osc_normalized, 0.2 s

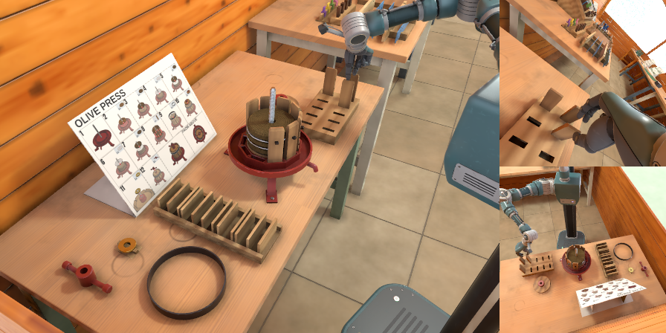R 585 -271 168, 0 0 -100, 30 -95 0, 25, tips 15 27 125, 24 67 126, 6 67 125, -10 40 66, -21 39 59. Base. Camera -67 821 838, 54 -52 -67, -69 -73 1

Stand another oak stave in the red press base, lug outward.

[0.003, 0.006, -0.060, 0.000, 0.000, 0.000, 0.47, 0.000, 0.000, 0.000, 0.000, 0.000, 0.000, 0.000, 0.000, 0.000, 0.000, 0.000, 0.000, 0.000, 0.000, 0.000, 0.000, 0.000, 0.000]
